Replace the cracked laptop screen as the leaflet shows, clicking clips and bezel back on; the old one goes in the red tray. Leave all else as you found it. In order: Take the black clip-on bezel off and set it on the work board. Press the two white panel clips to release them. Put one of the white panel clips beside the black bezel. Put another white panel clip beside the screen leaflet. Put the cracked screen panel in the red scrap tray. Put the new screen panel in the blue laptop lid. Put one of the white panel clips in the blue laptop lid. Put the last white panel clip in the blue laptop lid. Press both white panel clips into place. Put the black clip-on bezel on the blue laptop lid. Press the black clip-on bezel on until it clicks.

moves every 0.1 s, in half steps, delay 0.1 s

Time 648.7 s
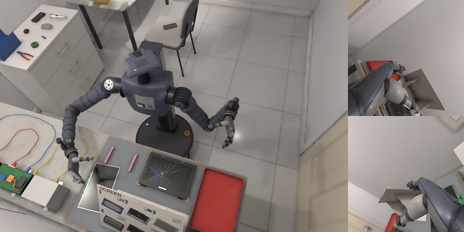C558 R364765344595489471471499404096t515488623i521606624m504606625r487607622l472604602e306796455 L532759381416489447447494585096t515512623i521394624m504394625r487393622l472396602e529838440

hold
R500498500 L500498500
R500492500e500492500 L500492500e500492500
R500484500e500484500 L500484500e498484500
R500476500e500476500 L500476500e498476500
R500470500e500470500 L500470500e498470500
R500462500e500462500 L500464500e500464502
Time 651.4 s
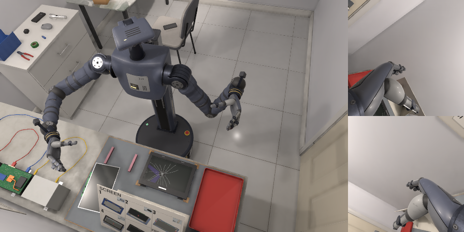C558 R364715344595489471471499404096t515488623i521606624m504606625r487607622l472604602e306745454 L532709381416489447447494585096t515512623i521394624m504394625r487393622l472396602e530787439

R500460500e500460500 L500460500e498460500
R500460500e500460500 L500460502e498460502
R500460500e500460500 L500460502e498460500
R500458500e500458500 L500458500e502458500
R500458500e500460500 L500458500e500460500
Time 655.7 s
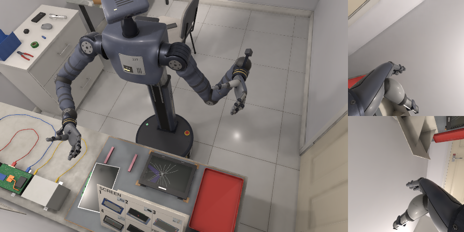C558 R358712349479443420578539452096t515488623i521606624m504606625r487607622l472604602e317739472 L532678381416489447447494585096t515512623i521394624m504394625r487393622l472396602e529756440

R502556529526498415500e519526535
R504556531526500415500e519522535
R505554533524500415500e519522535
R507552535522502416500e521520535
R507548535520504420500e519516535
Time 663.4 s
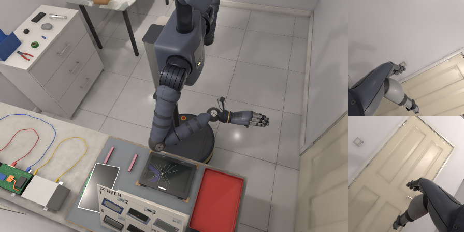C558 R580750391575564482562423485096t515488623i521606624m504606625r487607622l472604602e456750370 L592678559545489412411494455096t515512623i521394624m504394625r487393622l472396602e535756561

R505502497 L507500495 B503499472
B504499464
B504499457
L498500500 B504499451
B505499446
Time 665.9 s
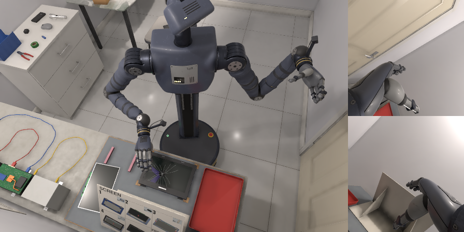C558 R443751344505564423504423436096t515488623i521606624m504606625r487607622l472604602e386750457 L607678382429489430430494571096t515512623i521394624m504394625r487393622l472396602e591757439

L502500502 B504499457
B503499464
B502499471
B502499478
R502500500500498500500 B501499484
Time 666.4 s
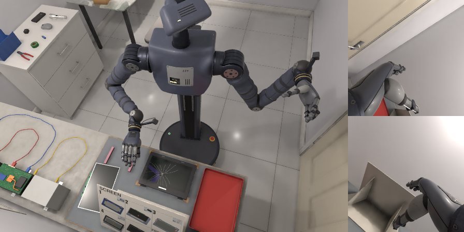C558 R429751350495564423496423436096t515488623i521606624m504606625r487607622l472604602e387750469 L596678367421489440440494580096t515512623i521394624m504394625r487393622l472396602e588756425

R503500496 L502500500 B501499491
hold
hold
hold
hold
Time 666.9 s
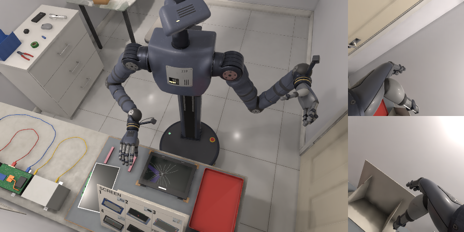C558 R427751350495564424496423436096t515488623i521606624m504606625r487607622l472604602e387750470 L595678365420489441441494581096t515512623i521394624m504394625r487393622l472396602e587756423

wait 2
B500500500
Li499500500m500507500r500502500
Li497500500m500533494r500520501l501508504
Li495500500m501555473r501551487l503537506
Li495500500m502551457r502562458l507561486
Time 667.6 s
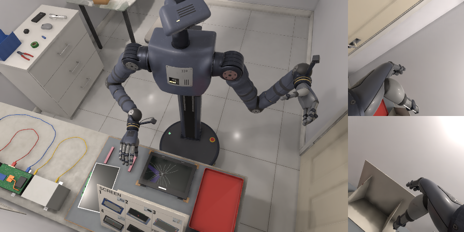C558 R427751350495564423496423436096t515488623i521606624m504606625r487607622l472604602e387750470 L595678365420489441441494581092t515512623i519394624m504416623r487406623l472401605e587756423

Lm502528461r502542447l506554460
Lm501509478r502516462l505527456
Lm500503492r501502486l501504474
Lm500500494r500500498l500500491
Lr500500498
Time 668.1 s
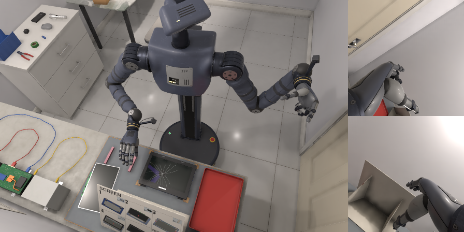C558 R427751350495564423496423436096t515488623i521606624m504606625r487607622l472604602e387750470 L595678365420489441441494581071t515512623i515395624m506457578r490461570l479461564e587756423

Ll500500498
Ri499500500m500493500r500499500 Lr500500498l501500498
Ri497500500m500467494r500480501l501492504 Lr500500498
Ri495500500m501444473r501448487l503463506 Ll500500498
Ri495500500m502449457r502437457l507439486 Lr500499499
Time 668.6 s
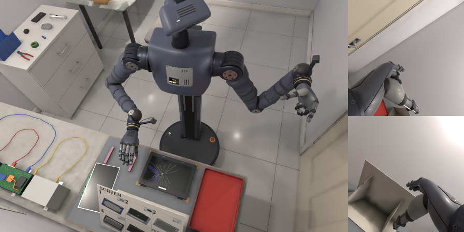C558 R427751350495564423496423436092t515488623i519606624m504584623r487594623l472599605e387750470 L594678365420489441441494581072t515512623i515395624m506456574r490461567l479462561e587756423

Rm501472461r502458447l506446460
Rm501492478r502486461l505473456 Ll500499499
Rm501497492r501499487l501496474
Rm501500494r500500498l500500491
Rm500500496r500500498
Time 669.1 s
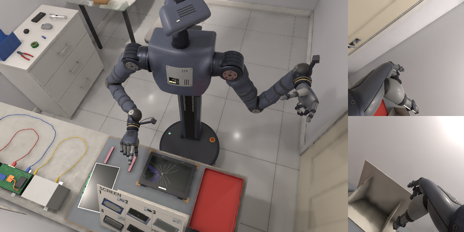C558 R427751350495564423496423436071t515488623i515605624m506543578r490540570l479539564e387750470 L594678365420489441441494581072t515512623i515395624m506456574r490460566l479461559e587756423

Rr500500498l500500498
Rr500500498l501500498
Rr500500498
Rl500500498
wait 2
Rl500501499
hold
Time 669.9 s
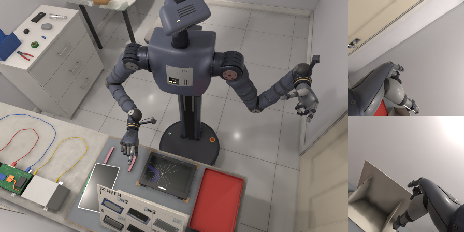C558 R427751350495564423496423436071t515488623i515605624m506543575r490540566l479539559e387750470 L594678365420489441441494581072t515512623i515395624m506456574r490460566l479461559e587756423

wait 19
R500510502506502499500t500506502i500488502 L469528488499508490500t500494502i500512502
R499520506512504498500t500512502i500483502 L437554475499516480500t500488502i500517502
R497524506515504496500t500511501i500485501 L423562471497518475500t500489501i500515501
R497524504515504496500t500511500i500489500 L425562471498518473500t500489500i500511500
R499524506514504498500t500509499i500496500 L427564473500518474500t500491499i500504500
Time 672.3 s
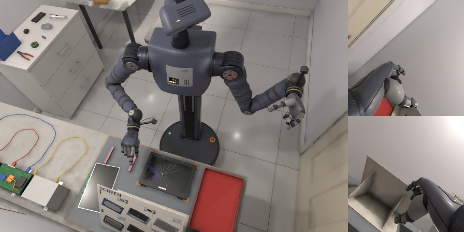C558 R427756352494572430492430429050t515501625i515587626m506543575r490540566l479539559e386750469 L579691360413503452452504587050t515499625i515413626m506456574r490460566l479461559e575762424

R501522508514504498500t500510500i500496500 L427564473500518474500t500490500i500504500
R501522506514504498500t500512500i501486499m500500499r500500499l500500499 L427564475498520473500t500488500i501514499m500500499r500500499l500500499e449516507
R499524506515504496500t500502500i500498500m500500499r500501500l501500500 L427564475498520473500t500498500i500502500m501500500l501500500e450514507
R497524506515504496500t500512499i500490499r500500499 L427564475499518476500t500488499i500510499m500500499e459510516
R497524506514504498500t500498500i500507500m500500501r500500501l500500501 L426564477500518474500t500502500i500493500m500500501l500500501e488504543
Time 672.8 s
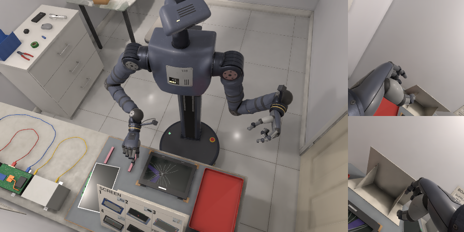C558 R427763354494581441487441420033t515513624i515578625m506543574r490540566l479539559e386750467 L559710353408524468471515594033t515487624i515422625m506456574r490460566l479461559e562766428

R499524506514504498500i500505500m500500501 L426562479498518473500i500495500r500500501e521494566
R501522506515504496500 L426564481498518473500e545484569
R501522506515506496500 L426566481500518474500e553480554
R499524506514506498500 L426566483500518474500e532486527
R499526504514504498500 L426566483498518473500e506498503
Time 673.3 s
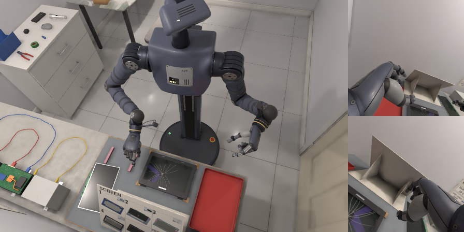C558 R427770356494588453482453414037t515511625i515583625m506543575r490540566l478539560e386751465 L538729348413547484494521598038t515489625i515417625m506456575r490460566l478461560e570763441

R497526504515504496500 L423568485498518473500
R497526506515504496500 L423566487498518473500
R499524506516504498500 L425566489500518474500
R501524506516504498500 L426568491500518474500
R499526506515504496500 L424568493498520473500
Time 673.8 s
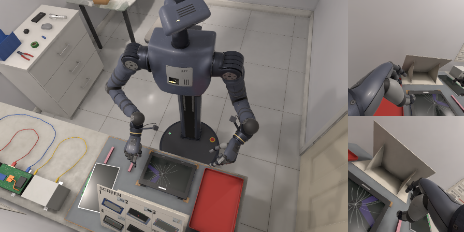C558 R427777358495594467477466409037t515511625i515583625m506543575r490540566l478539560e387752462 L517749346426567498517521596038t515489625i515417625m506456575r490460566l478461560e568764437

R499526506515504496500 L424568495498520473500e480508473
R497526506515506496500 L424568497498518471500e474510470
R499526506517506496500 L421568499498518471500e478506469
R499526506516504498500 L421566501498520473500e500500460
R499526506514504498500 L423568501498520473500e496500457
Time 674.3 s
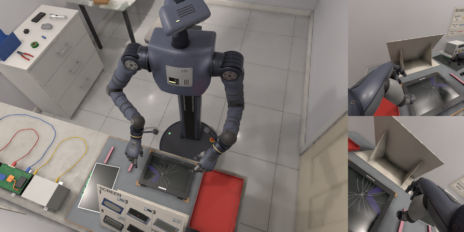C558 R426785360497598481472481406037t515511625i515583625m506543575r490540566l478539560e389754459 L496768345446584509540516590038t515489625i515417625m506456575r490460566l478461560e564766427

R499526504515504496500 L425570503498520473500
R499524506517504496500 L422568505498520473500e474502456
R497526506517504496500 L422568505498518473500e479498448
R499528506515504496500 L426570506498518473500e480494443
R499530504512504498500 L432570506497518477500e480492445
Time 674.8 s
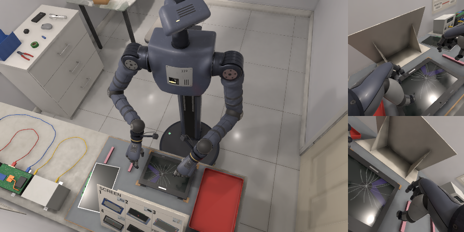C558 R426792362499600496468496405037t515511625i515583625m506543575r490540566l478539560e391755456 L476788347472595516559504581038t515489625i515417625m506456575r490460566l478461560e558766414

R501540504508502499500 L455566504498512486500e496490455
R500546502504502501500 L480558501499504494500e506494475
R500530502 L496534501500500498500
hold
R500500500
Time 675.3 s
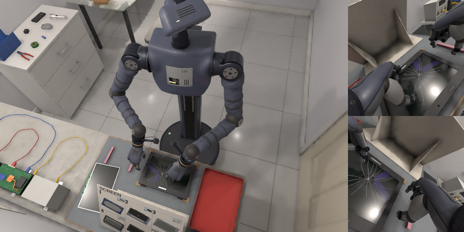C558 R426800363500600500467500406037t515511625i515583625m506543575r490540566l478539560e393756456 L470800348480597516564500577038t515489625i515417625m506456575r490460566l478461560e557764407

L500500500
R500500500 Ll503505500
hold
Ll502504500
hold
hold
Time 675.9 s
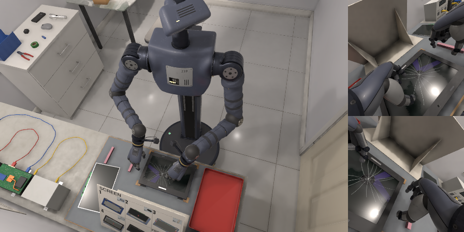C558 R426800363500600500467500406037t515511625i515583625m506543575r490540566l478539560e393756456 L470800348480597516563500577038t515490625i515417625m506456575r490460567l480466560e557764407

hold
hold
hold
hold
hold
Rl503495501
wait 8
R502522498 L500518498
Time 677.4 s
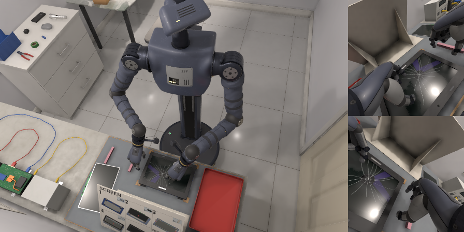C558 R426800363500600500467500406038t515510625i515583625m506543575r490540566l481534561e393756456 L470800348480597516563500577038t515490625i515417625m506456575r490460567l480466560e557764407

R505544497500500498500e508504497 L501536496
R507544497e508504497 L500538498
R505532497500500500500 L500530498
R508518497 L500520500
R515506494 L502518502
